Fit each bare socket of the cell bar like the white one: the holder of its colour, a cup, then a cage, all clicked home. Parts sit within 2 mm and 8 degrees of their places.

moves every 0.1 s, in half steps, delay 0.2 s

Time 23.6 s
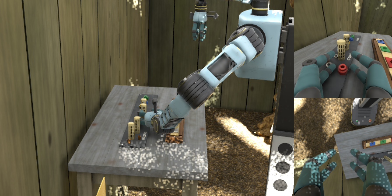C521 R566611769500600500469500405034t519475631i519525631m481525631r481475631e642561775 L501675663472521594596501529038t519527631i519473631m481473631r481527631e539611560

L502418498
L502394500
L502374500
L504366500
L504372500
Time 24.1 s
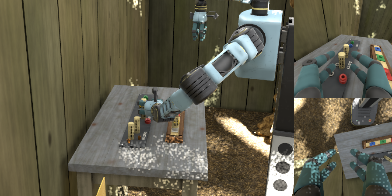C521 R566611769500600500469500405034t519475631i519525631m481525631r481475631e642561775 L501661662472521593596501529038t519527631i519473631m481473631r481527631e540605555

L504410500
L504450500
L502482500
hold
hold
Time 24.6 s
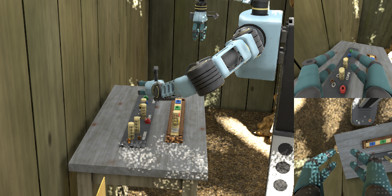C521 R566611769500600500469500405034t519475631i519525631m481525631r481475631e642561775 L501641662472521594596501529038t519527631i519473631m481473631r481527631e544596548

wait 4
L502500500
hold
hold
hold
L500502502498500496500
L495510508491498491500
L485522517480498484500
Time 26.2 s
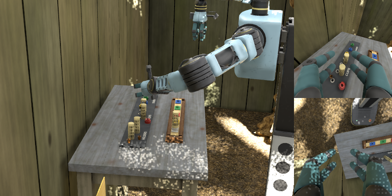C521 R566611769500600500469500405034t519475631i519525631m481525631r481475631e642561775 L496649668475547585594489534038t519527631i519473631m481473631r481527631e536595555

L506518501420484455500e437468584
L517500486416484457500
L528478473416484463500
L533462465419486469500
L535450459426488476500
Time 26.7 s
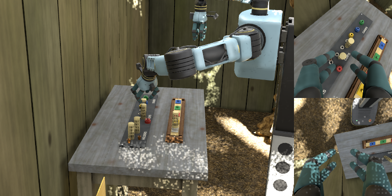C521 R566611769500600500469500405034t519475631i519525631m481525631r481475631e642561775 L498654668490589545585484551038t519527631i519473631m481473631r481527631e525589571

L531446459436490484500
L525452466449492488500
L518464474465494493500
hold
hold
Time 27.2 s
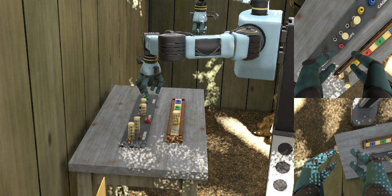C521 R566611769500600500469500405034t519475631i519525631m481525631r481475631e642561775 L503646660499600506580497560038t519527631i519473631m481473631r481527631e520581582

hold
hold
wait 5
L500512496t500498500i500503500m500503500r500497500
L500530496t500495499i500507499m500507499r500493499
L500564496t500498500i500503500m500503500r500497500
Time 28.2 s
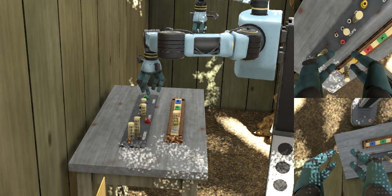C521 R566611769500600500469500405034t519475631i519525631m481525631r481475631e642561775 L504644659500600500579500561037t519527631i519474631m481473631r481526631e520579584

L502594496t500501500i500499500m500499500r500501500
L502618496t500502500
L502624496t500501500
L504608496500500502500m500499500
L504584496
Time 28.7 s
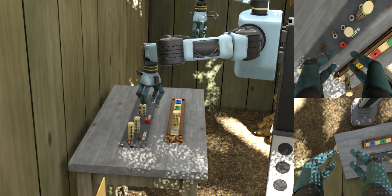C521 R566611769500600500469500405034t519475631i519525631m481525631r481475631e642561775 L503660659501600500579499561034t519525631i519475631m481475631r481525631e519585586

L504550498
hold
hold
hold
hold
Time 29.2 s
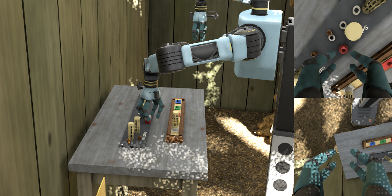C521 R566611769500600500469500405034t519475631i519525631m481525631r481475631e642561775 L504674659500600500579500561035t519525631i519475631m481475631r481525631e520593588

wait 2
L502508498
L502518500
L502528500
L500530498
L500526498500502500500
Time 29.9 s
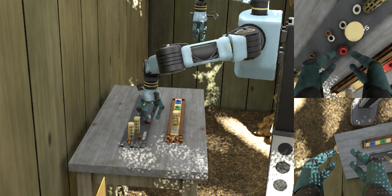C521 R566611769500600500469500405034t519475631i519525631m481525631r481475631e642561775 L504677659500600500579500561035t519525631i519475631m481475631r481525631e520594589

L502520498
L502512498
hold
hold
hold
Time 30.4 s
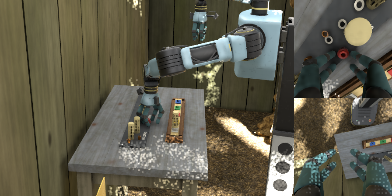C521 R566611769500600500469500405034t519475631i519525631m481525631r481475631e642561775 L504681659500600500579500561035t519525631i519475631m481475631r481525631e520596590

Lt500489500i500511500m500511500r500489500
hold
Lt500489500i500511500m500512500r500489500
Lt500499499i500500499m500500499r500500499
Lt500496497i500505497m500502498r500498498
hold
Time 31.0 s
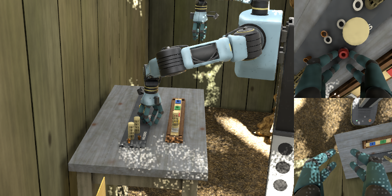C521 R566611769500600500469500405034t519475631i519525631m481525631r481475631e642561775 L504680659500600500580500560024t518520632i519481632m481485631r481515631e520596590

Lt500491498i500510497m500507498r500493498
hold
Li500508498m500504499
Lt500491498
Li500508498
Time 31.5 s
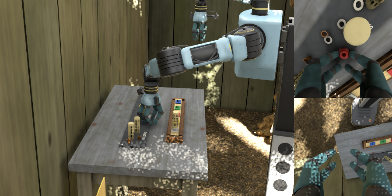C521 R566611769500600500469500405034t519475631i519525631m481525631r481475631e642561775 L504680659500600500580500560023t518521631i519482630m481490628r481510628e520596590

hold
L500500496
L500486496
L502470498
L516450505t500493498i500507498m500499501r500501501
L537440513t500495499i500506498m500497501r500503501
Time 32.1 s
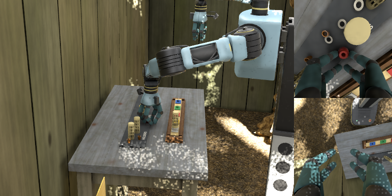C521 R566611769500600500469500405034t519475631i519525631m481525631r481475631e642561775 L504679659500600500580500561022t518519631i519481631m481490628r481509628e520595590

L562440523500500498500
L583448531t500496499
L600462537500500496500i500508498
L610476541t500495499i500509498m500501500r500499500
L610496541502500496500t500494498i500510497
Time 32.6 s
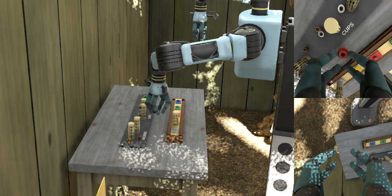C521 R566611769500600500469500405034t519475631i519525631m481525631r481475631e642561775 L516668664500600500579500561023t518519631i519480631m481487629r481512629e519591590

L604512537m500502499r500498499
L579526527t500495498i500507497m500499500r500501500
L554530517t500496499i500506498
L527524508m500498501
Li500508498
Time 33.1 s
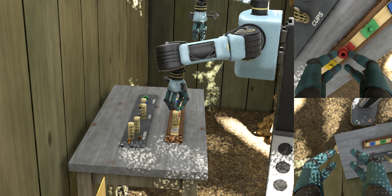C521 R566611769500600500469500405034t519475631i519525631m481525631r481475631e642561775 L534669671502600500579498561023t518519631i519481631m481488629r481511629e519593597

L504504498
hold
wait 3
L502500500498500500500
L504500502496500502500
L504502502
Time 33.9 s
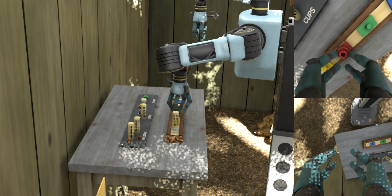C521 R566611769500600500469500405034t519475631i519525631m481525631r481475631e642561775 L536672671502600501579498561023t518520631i519481631m481487630r481512629e519595599

L504504500
L504506498
L502508498
L502508498
L502508498
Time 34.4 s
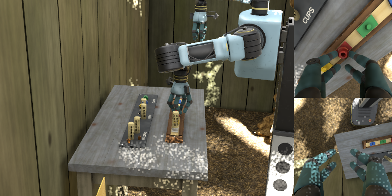C521 R566611769500600500469500405034t519475631i519525631m481525631r481475631e642561775 L537673672501600499579500561023t518520631i519481631m481487630r481512629e519596601

hold
hold
hold
Lt500497499i500505498
Lt500499500i500502500
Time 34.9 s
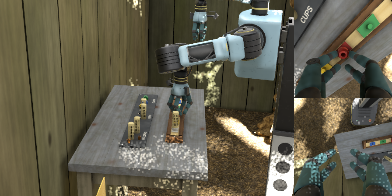C521 R566611769500600500469500405034t519475631i519525631m481525631r481475631e642561775 L537674672501600499579500561023t518519631i519481631m481487630r481512629e519596601

Lt500501500i500499500m500499500r500501500
Lt500503500i500497500m500496500r500504500
Lt500505500i500495500m500494500r500505500
Lm500495500r500505500
Lt500502500i500498500m500494501r500506501
Lm500495501r500506502
hold
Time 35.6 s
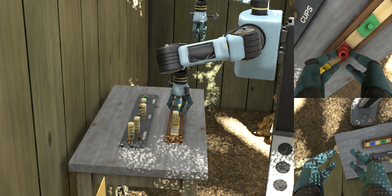C521 R566611769500600500469500405034t519475631i519525631m481525631r481475631e642561775 L537674672501600499579500561032t518524632i519477631m481482630r481516629e519596601

Lm500497501r500504501
hold
Lr500502500
L502496498t500499500
L502490498
L500482498502500502500
L500478498
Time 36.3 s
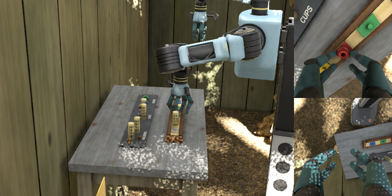C521 R566611769500600500469500405034t519475631i519525631m481525631r481475631e642561775 L537674672501600499579500561032t518524632i519476631m481477631r481523631e519596601

L502476498
L502480498
L502486498
hold
hold
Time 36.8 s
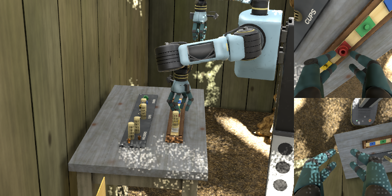C521 R566611769500600500469500405034t519475631i519525631m481525631r481475631e642561775 L537670672501600500579500561032t518524632i519476631m481477631r481524631e519594600

hold
Lt500494500i500505500m500505500r500495500
L500498498
Lt500494500i500505500m500505500
Lt500494500i500505500m500505500r500495500
Lt500494500i500505500m500505500r500495500
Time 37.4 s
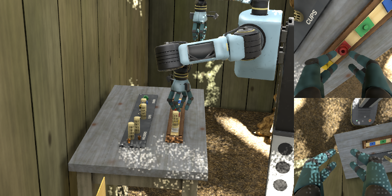C521 R566611769500600500469500405034t519475631i519525631m481525631r481475631e642561775 L537669672501600500579500561025t518520632i519479631m481480631r481521631e519594600

Lt500494500i500505500m500505500
L502500498t500495499i500505500m500505500r500495500
Li500505500m500505500r500495500
Li500505500m500504500r500495500
Lt500497499i500504498m500504498r500497499
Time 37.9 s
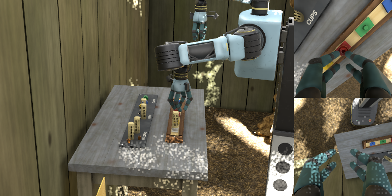C521 R566611769500600500469500405034t519475631i519525631m481525631r481475631e642561775 L536669672501600500579500561009t518511631i519486631m481487631r481514631e519594600

Lt500494498i500508496m500508496r500493497
Lt500499500i500503499m500503499r500498499
Lt500498499i500506498m500506498r500494498
Lt500503501i500498502m500497502r500502502
hold
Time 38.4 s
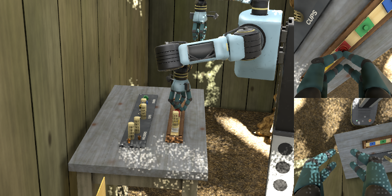C521 R566611769500600500469500405034t519475631i519525631m481525631r481475631e642561775 L536669672501600500579500561000t518507630i519493629m481494629r481508629e519594600

hold
hold
L502500498
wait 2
L500502498
L500506496
L502512496
L502516496
L502518496
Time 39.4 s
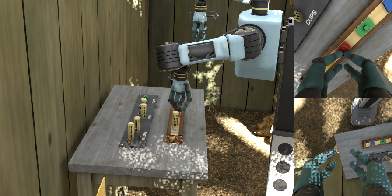C521 R566611769500600500469500405034t519475631i519525631m481525631r481475631e642561775 L536670672501600500579500561003t518509631i519491631m481491631r481510631e519594600

L502522496
L500526496t501501501i500499501
L500530496
L502534496
hold
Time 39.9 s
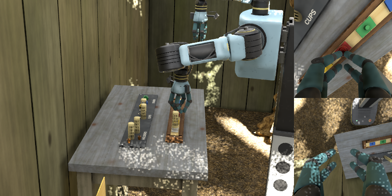C521 R566611769500600500469500405034t519475631i519525631m481525631r481475631e642561775 L536672672500600501579500561002t519509630i519491630m481491631r481510631e519595600

Lt500502502
L500526498i500499502
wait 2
L500508496t500510502i500492502m500493500r500506499
L500488498t500515502i500487502m500490500r500509499
L500452496t500517502i500485502r500508500
